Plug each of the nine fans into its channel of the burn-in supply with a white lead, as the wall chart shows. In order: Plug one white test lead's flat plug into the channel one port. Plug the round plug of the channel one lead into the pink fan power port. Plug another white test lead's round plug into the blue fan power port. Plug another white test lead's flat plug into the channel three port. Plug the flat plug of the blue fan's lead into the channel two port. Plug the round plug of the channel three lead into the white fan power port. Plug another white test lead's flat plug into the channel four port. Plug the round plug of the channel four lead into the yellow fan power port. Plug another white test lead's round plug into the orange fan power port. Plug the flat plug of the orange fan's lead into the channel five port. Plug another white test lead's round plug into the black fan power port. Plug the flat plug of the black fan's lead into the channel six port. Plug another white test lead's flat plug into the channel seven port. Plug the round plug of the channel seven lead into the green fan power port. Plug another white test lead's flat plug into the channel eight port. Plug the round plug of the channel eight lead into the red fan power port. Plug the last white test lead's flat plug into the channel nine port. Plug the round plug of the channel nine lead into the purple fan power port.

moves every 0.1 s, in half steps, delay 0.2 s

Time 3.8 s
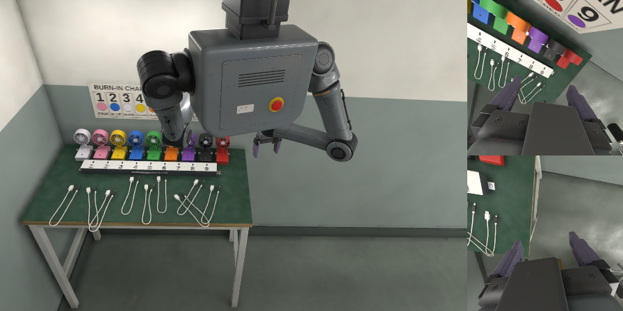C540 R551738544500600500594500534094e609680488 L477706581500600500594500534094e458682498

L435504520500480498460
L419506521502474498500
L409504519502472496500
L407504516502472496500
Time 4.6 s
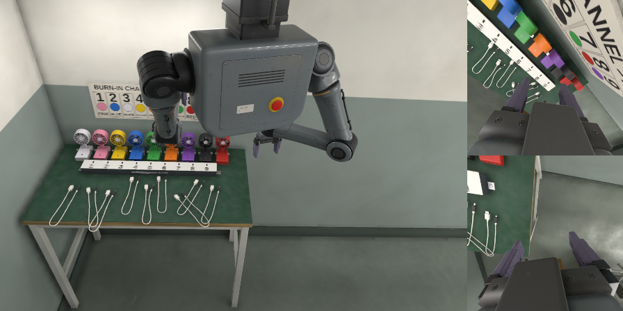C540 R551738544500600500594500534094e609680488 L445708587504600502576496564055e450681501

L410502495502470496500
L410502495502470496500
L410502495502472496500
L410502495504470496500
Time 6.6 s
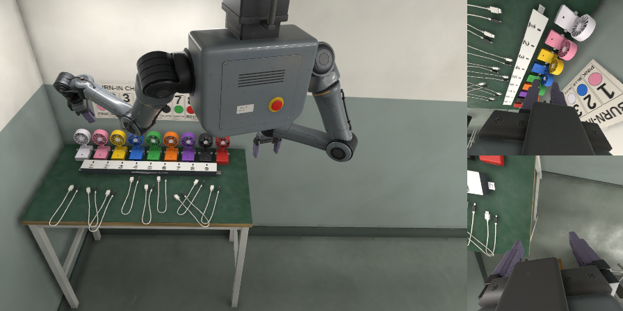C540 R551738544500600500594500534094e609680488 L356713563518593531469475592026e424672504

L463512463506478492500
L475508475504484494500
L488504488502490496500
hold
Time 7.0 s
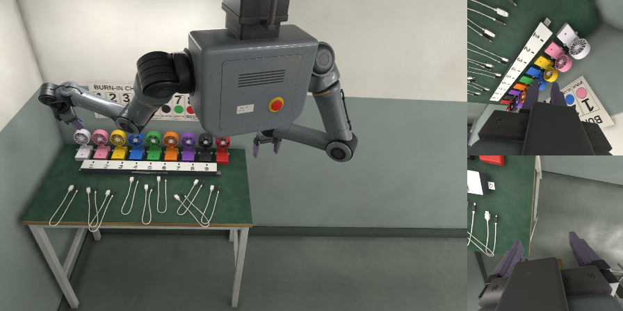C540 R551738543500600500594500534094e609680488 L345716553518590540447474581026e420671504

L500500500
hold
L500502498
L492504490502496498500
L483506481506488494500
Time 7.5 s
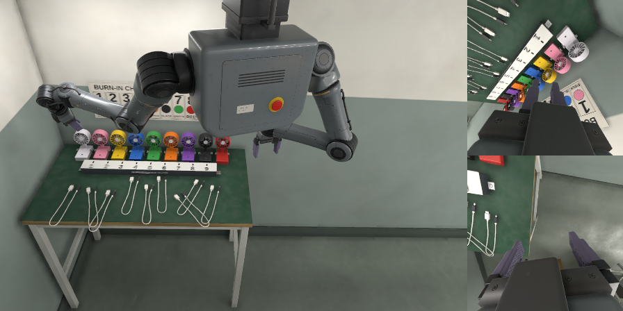C540 R551738544500600500594500534094e609680488 L344717552518589541445474579026e419670503

L475510471508480492500
L469516463510476490500
L471518461510474488500
L473516463509474486500
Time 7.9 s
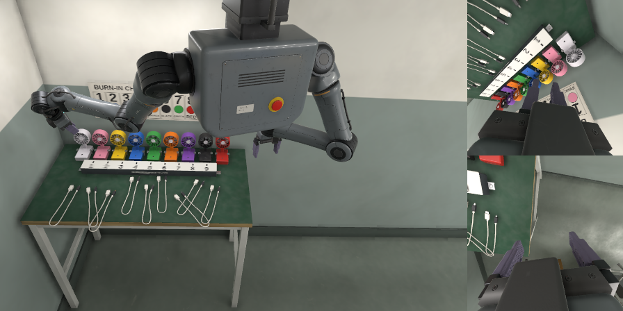C540 R551738544500600500594500534094e609680488 L340719547517586547435474571026e417669503

L477518467509474486500
L479518469512474488500
L483520471512474488500
L483520473511474486500
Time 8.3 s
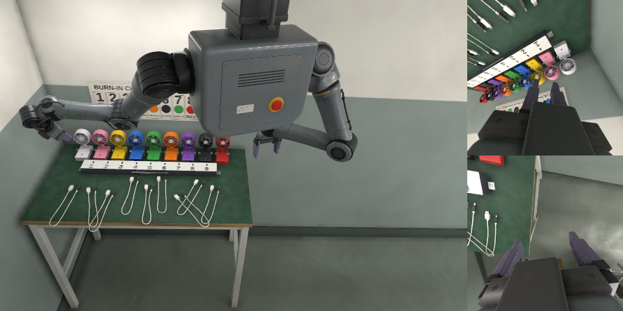C540 R551738544500600500594500534094e609680488 L334722540516581556421476557026e413667503

L485518475511476486500
L489520476511476486500
L491520478513476485500
L493518482513476485500
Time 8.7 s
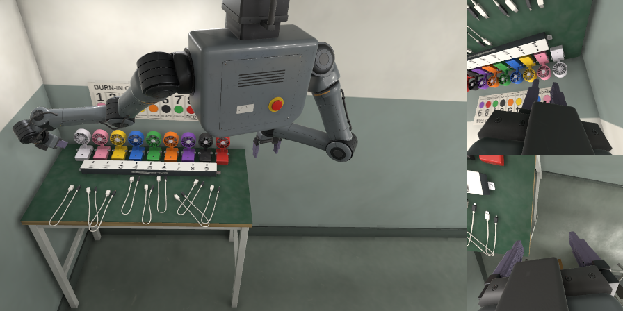C540 R551738544500600500594500534094e609680488 L330727533512573568408482535026e409664503

L495518486513476485500
L498518488513478485500
L498518490513478485500
L498518492513478485500
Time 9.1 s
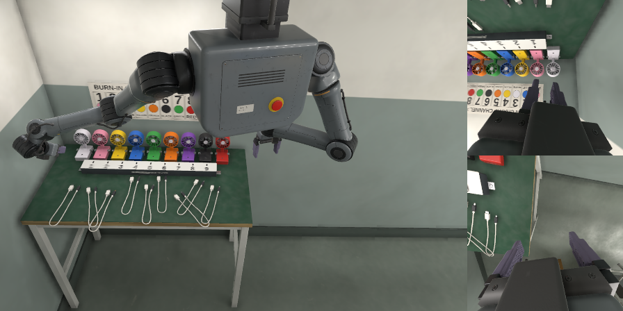C540 R551738544500600500594500534094e609680488 L329731529506563577402490516026e406662502

L500514496512482490500
L498508498508486492500
L500504500504494496500
hold
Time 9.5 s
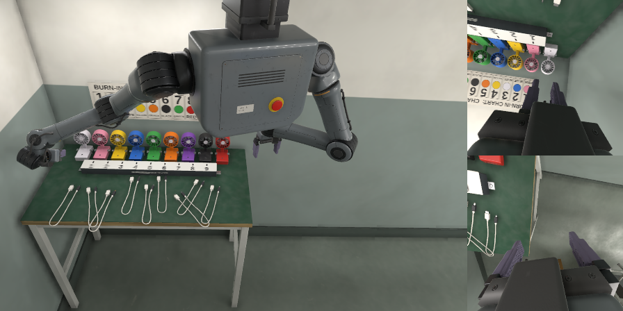C540 R551738543500600500594500534094e609680488 L329735528499555583400498500026e403661500

L500502500500500500500
hold
hold
R500508500e500508500 L500506498e500508500
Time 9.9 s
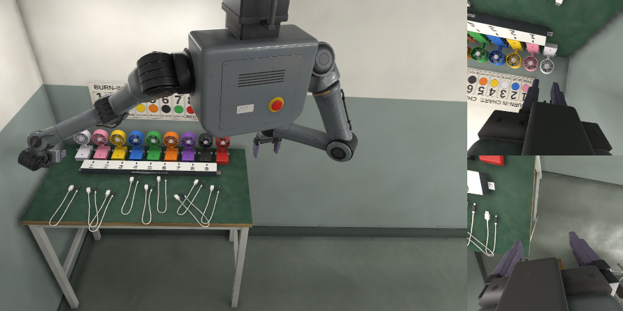C540 R551738544500600500594500534094e609680488 L329735528499554584400500499026e402660500

R500520500e500520500 L500520498e500520500
R500532500e500532500 L500532500e500534500
R500542500e496542496 L500544500e498540498
R500552500e485546487 L500552500e496542494
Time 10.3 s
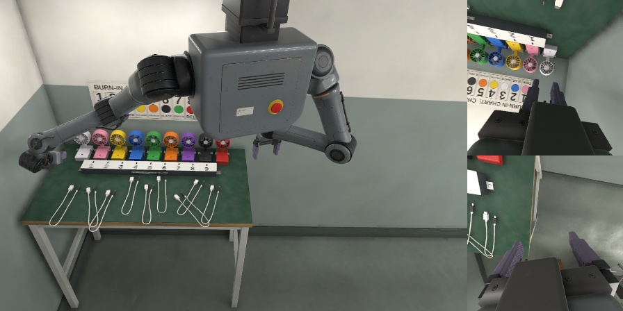C540 R551740544500600500594500534094e609682488 L329737528499554584400500499026e402662500

R500548500e490544490 L500548498e498540496
R500540500e500540500 L500540500e500540500
R502538500e504540504 L500538502e502540502
R500540500e502540502 L500538502e502540502
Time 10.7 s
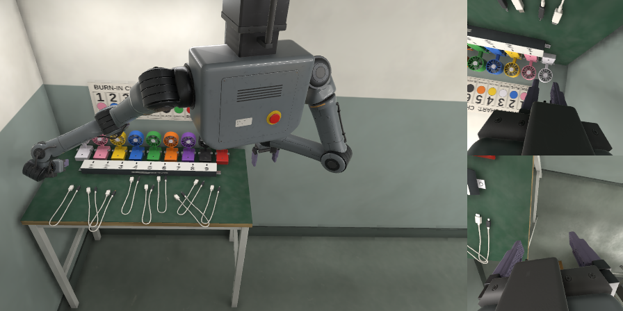C540 R551751543500600500594500534094e607692486 L329748528499554584400500499026e402671499

R500542500e498540498 L500540500e500540500
R500540500e500540500 L500540500e500540500
R500538500e502540502 L500540500e500540500
R500538500e502540502 L500540500e500540500
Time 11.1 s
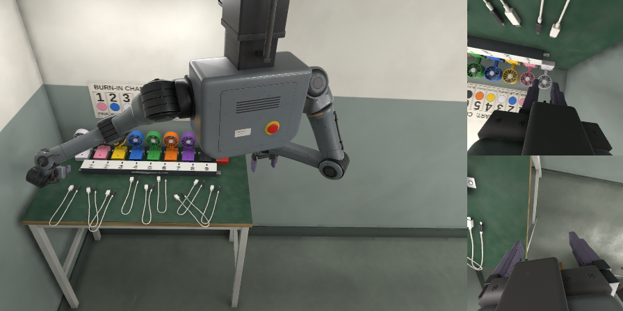C540 R552761544500600500594500534094e607701486 L329758528499554584400500499026e402681499

R500538500e502540502 L500538500e500540500
R500536500e506538506 L500534500e502540504
R500526500e515532513 L500524500e504538508
Re512516512 L500512500e504520506
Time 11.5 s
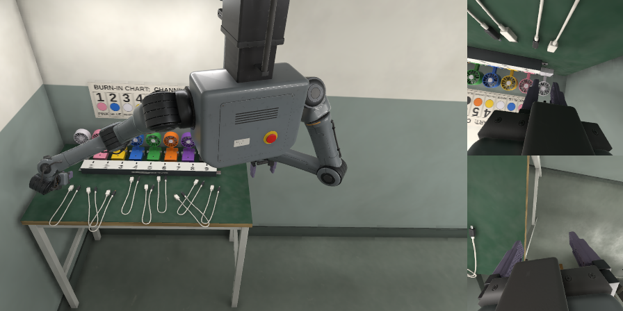C540 R551770543500600500594500534094e607710487 L329767528499554584400500499026e402689499

R500502502
hold
hold
hold
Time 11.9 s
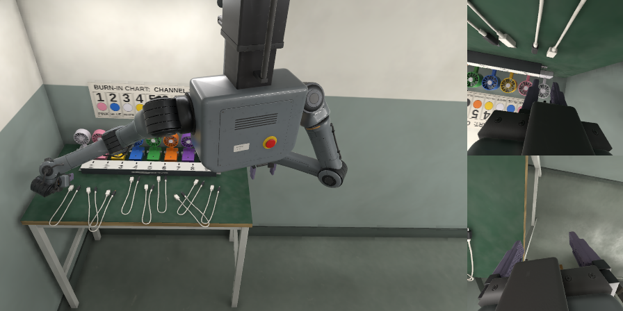C540 R552772544500600500594500534094e610714489 L329769528499554584400500499026e402694500

L502522498500506500500
L500540496500510500500
L498546492500512500500
L500542494500510500500
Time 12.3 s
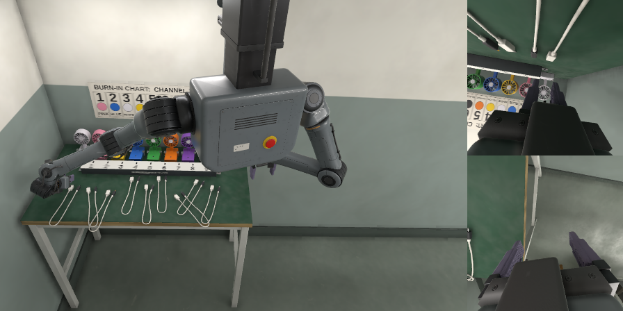C540 R552772544500600500594500534094e609714488 L329772528501554584400500502026e401695498

L500524498500506500500
hold
hold
hold
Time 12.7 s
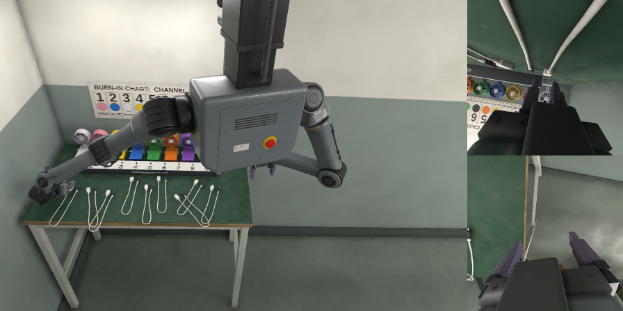C540 R551772544500600500594500534094e609714488 L329779527507554584400500508026e395695487

L500512498
L500522498
L498524498
L498520500
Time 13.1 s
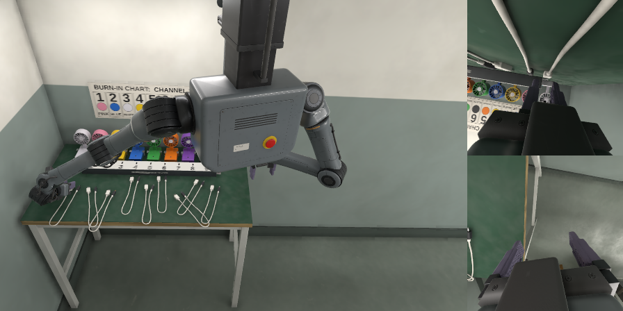C540 R551772544500600500594500534094e609714488 L329780527507554584400500508026e394695485

L498512500
hold
hold
hold
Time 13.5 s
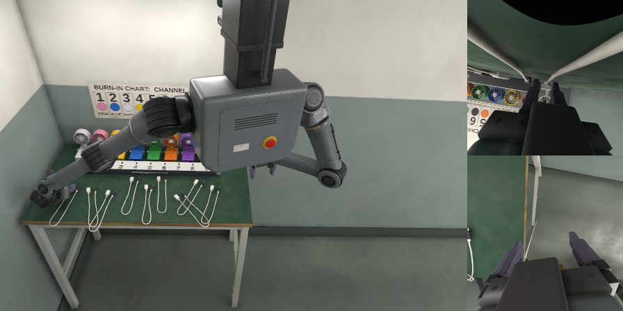C540 R551772544500600500594500534094e609714488 L328785527507554584400500508026e392695478

L500500500498500500474
hold
hold
hold
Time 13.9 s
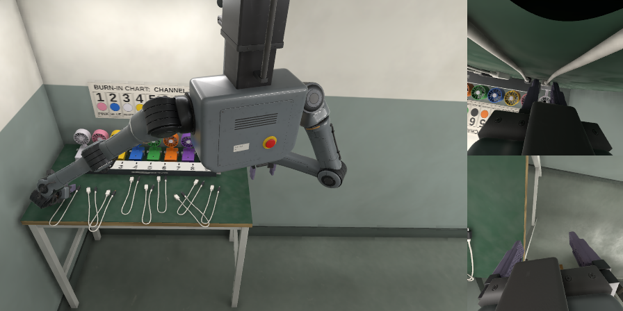C540 R551772544500600500594500534094e609714488 L328784527507555583400500508026e392695478

hold
hold
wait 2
L502486502498504502500
L504472504494506506500
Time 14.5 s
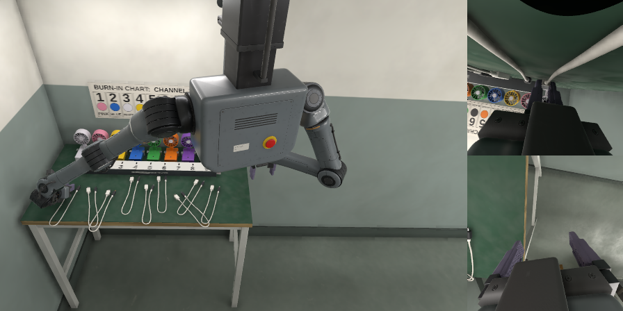C540 R551772544500600500594500534094e609714488 L328784527507555583400500508015e392695479

L504460510490510510500
L506456512487514515500
L506464512485516517500
L508476512483518519500
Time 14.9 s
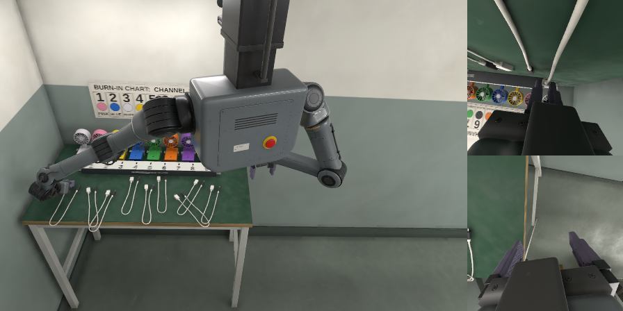C540 R551772544500600500594500534094e609714488 L329778528508560579401494514015e396695490

L508482512483518519500
L509484514485516517500
L509486514485516517500
L508486512483518519500
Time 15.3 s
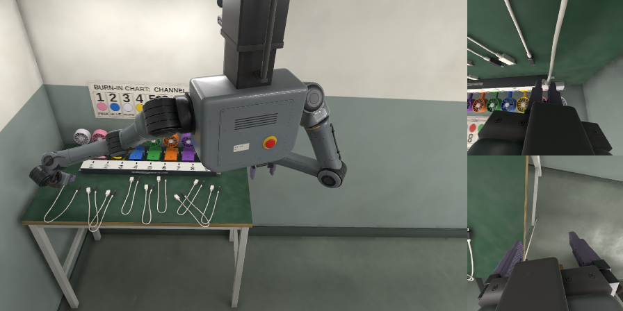C540 R551772544500600500594500534094e609714488 L331773530508571570405484528015e405697500

L509488514483518519500
L509490516483516519500
L507490514483516519500
L509490514485516517500
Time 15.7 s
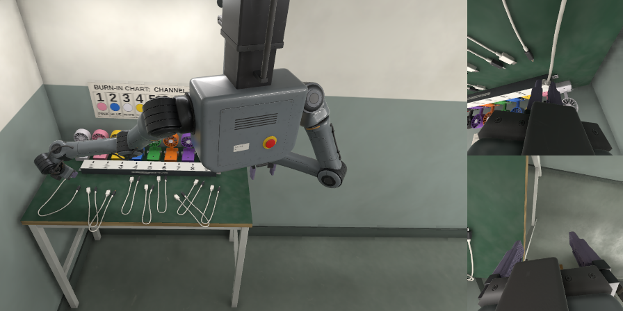C540 R551772544500600500594500534094e609714488 L333770533506581559413476543015e412700503

L509492514485516517500
L507492514483516519500
L507494516483518519500
L507494516485518519500
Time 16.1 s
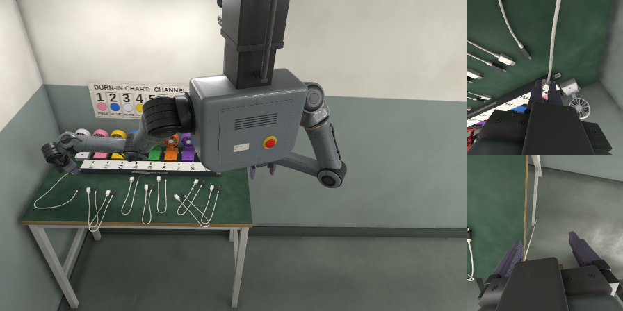C540 R551772544500600500594500534094e609714488 L335768536501588547423471557015e419704504

L507496516485516519500
L509498518483516517500
L509498518483516517500
L509498516485516519500
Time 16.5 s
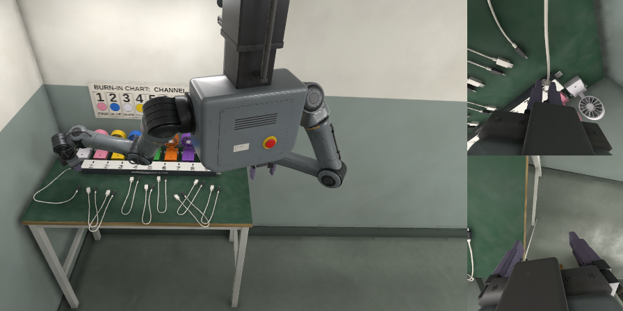C540 R551772544500600500594500534094e609714488 L336767540494593535436469570015e424707502

L507500514489514514500
L504500512490510510500
hold
hold
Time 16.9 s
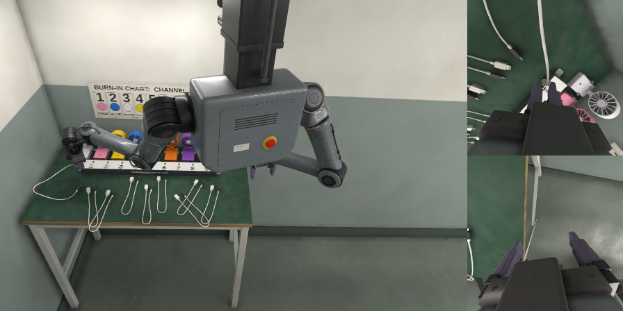C540 R552772544500600500594500534094e609714488 L338766543486595527447470580015e427710500

hold
hold
hold
hold
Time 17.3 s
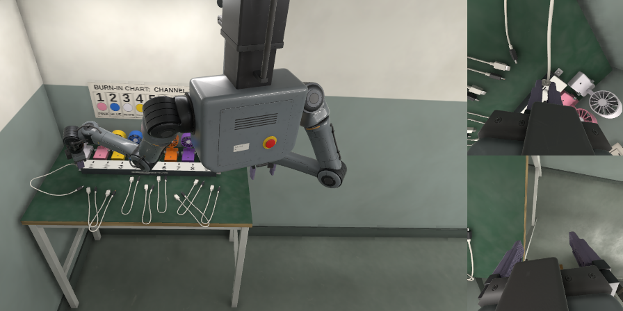C540 R551772544500600500594500534094e609714488 L338766543485596525449471581015e427711499

hold
hold
hold
hold
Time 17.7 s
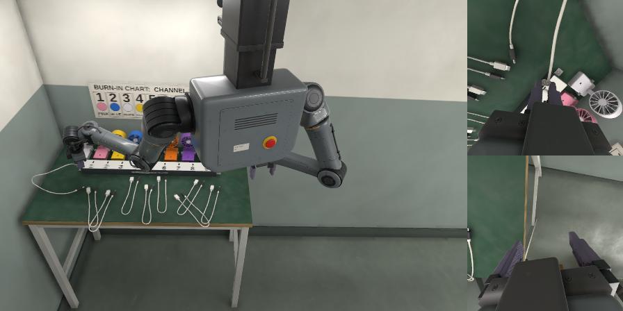C540 R551772544500600500594500534094e609714488 L338766544485596525449471581015e427711499

hold
hold
hold
hold
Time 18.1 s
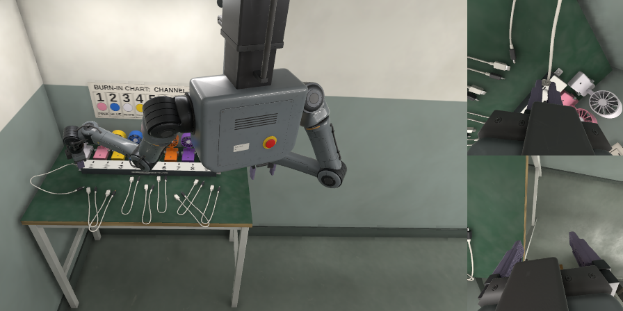C540 R551772544500600500594500534094e609714488 L338766544485596525449471581015e427711499

hold
hold
L502500502496504504500
L502500506492508508500
L502502510488510512500e502504496
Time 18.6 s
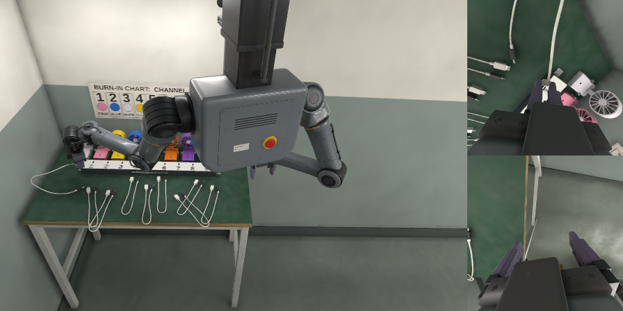C540 R551772544500600500594500534094e609714488 L338766544485596525449471581015e427711499

L505502514485514517500
L507500518483516517500
L509500520483516517500
L509500522485516519500
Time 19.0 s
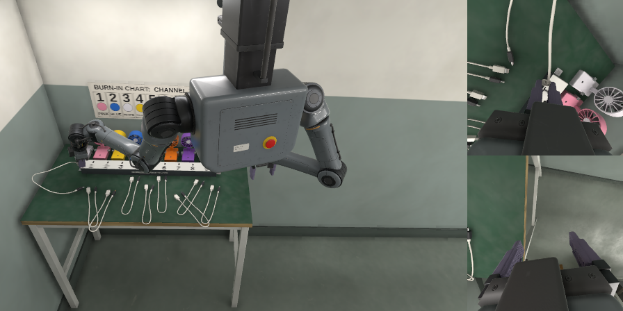C540 R551772544500600500594500534094e609714488 L339767546478596518459474587015e428712497

L509502524485516517500
L511504526485516517500
L511502528485516519500
L513502530485516517500
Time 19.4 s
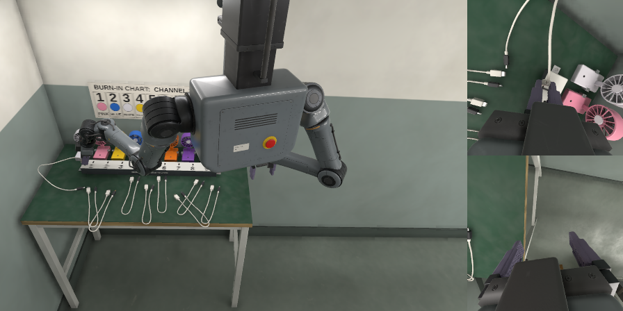C540 R551772544500600500594500534094e609714489 L340767550468594510472480594015e428713495

L513502530483516517500
L513502532485516519500
L513506534485514517500
L513512528486512513500
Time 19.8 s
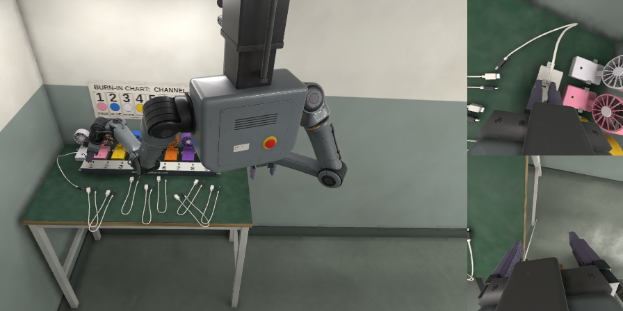C540 R551772544500600500594500534094e609714489 L343767557455589502487491599015e427713495

L509514522492508508500
L504510512496504504500
L502504502498502502500
hold
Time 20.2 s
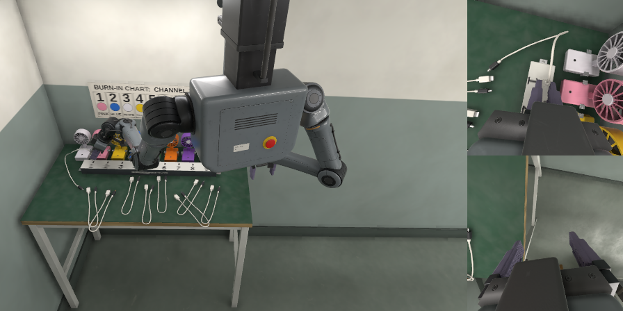C540 R551772544500600500594500534094e609714489 L346770563446584498497500600015e427711498

hold
hold
hold
hold
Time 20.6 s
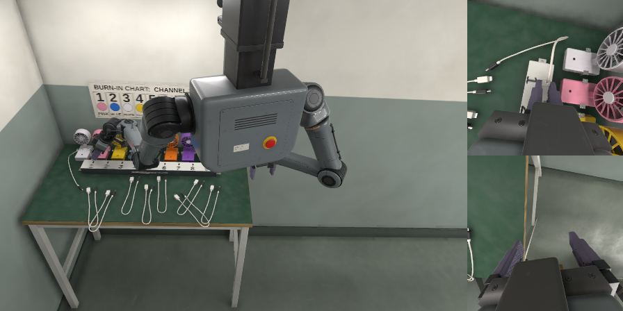C540 R551772544500600500594500534094e609714489 L346770563445584498498501600015e427711498

L500504500
L498510500502500498500
L498512500
L498510498
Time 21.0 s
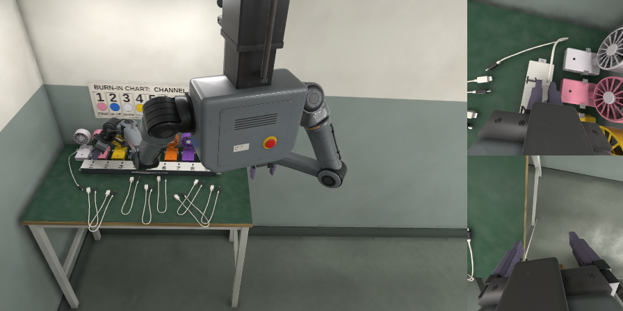C540 R551772544500600500594500534094e609714488 L346771563445584498498501600015e427711498

L500506500
hold
hold
hold
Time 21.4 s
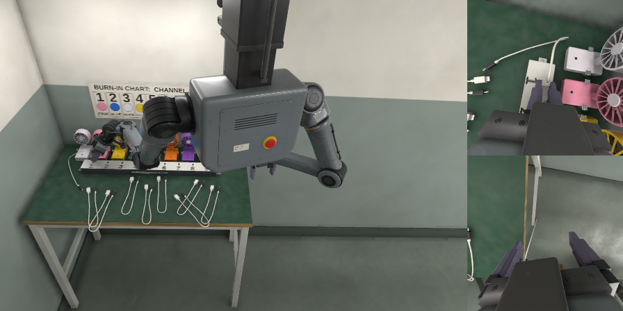C540 R551772544500600500594500534094e609714488 L346773563446584499498500600015e427711498

L500502500
L500506500
L500508500
L500508500
L500510498
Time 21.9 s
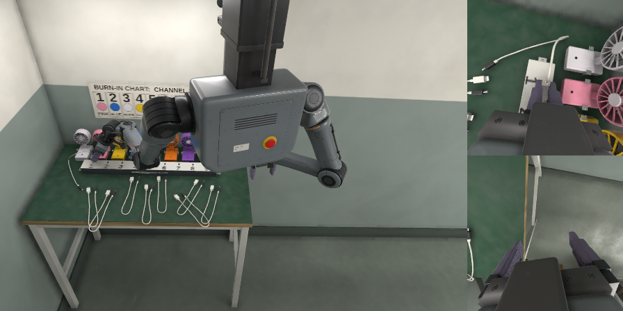C540 R551772544500600500594500534094e609714488 L346773563446584499498500600015e427711499

L500512498502500498500
L500514500
L500514500
hold
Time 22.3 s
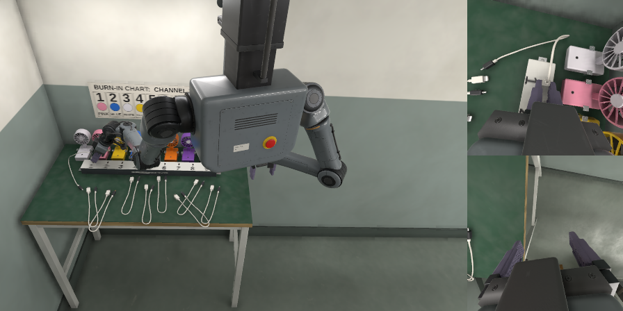C540 R551772544500600500594500534094e609714488 L346774563446584499498500600015e428711499

hold
hold
L500508500
L500510500
L500510500
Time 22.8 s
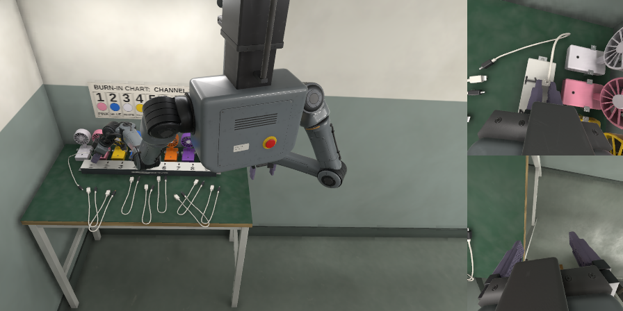C540 R551772544500600500594500534094e609714488 L346775563446584499497499600015e428711499

L500510500
hold
hold
L500506500
L500504500
L500500500
L500498500
L500496500500500500500
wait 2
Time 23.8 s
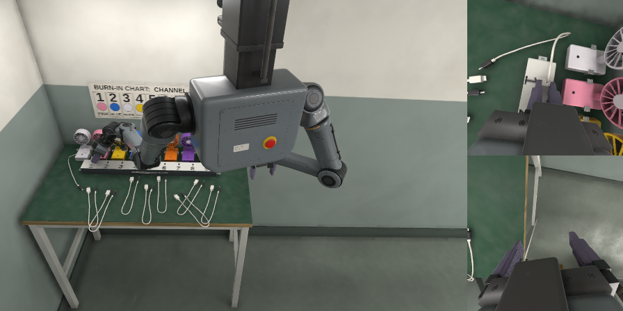C540 R551772544500600500594500534094e609714489 L346776563447585499498499600015e428711499

L500496500500500500515
L500496500500500500513
hold
hold
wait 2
